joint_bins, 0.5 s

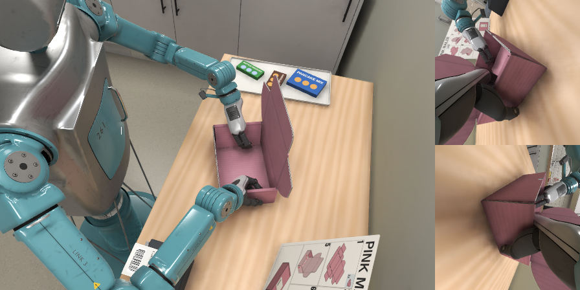R joints 47 40 -62 105 40 -42 -47, 534 -113 25, 69 -8 -72, 0 99 -12, 3, tips 14 42 124, 20 60 123, 4 60 123. L joints 39 33 -44 104 50 -63 -46, 506 117 22, 40 10 -91, -13 99 5, 40, tips 15 -24 125, 21 -82 125, 4 -78 125. Torso joints 303. Base. Camera 419 -512 848, 0 58 -81, 100 0 0

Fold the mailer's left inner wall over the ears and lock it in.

128 128 128 128 128 128 128 0 128 128 128 128 128 128 128 128 128 119 134 136 127 146 148 116 86 128 123 128 128 128 128 128 127 129 128 128 128 128
